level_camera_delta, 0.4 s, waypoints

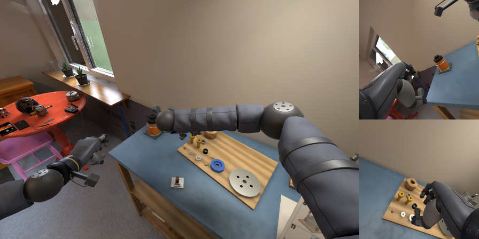R 46 450 482, 9 97 22, 76 -21 62, 18, tips 17 24 106, 17 70 107, 6 44 74, -10 41 66, -21 39 60. L -292 437 374, 6 82 57, -9 57 -82, 16, tips 17 -25 106, 17 -68 108, 6 -44 74, -10 -40 66, -22 -39 60. Base. Camera 614, 0 60 80, 100 0 0

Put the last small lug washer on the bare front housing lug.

R513596514481551514499t500500500i500500500m500500500r500500500l500500500 L500500500500500500501t500500501m500500499r500500500l500500500 B500500500
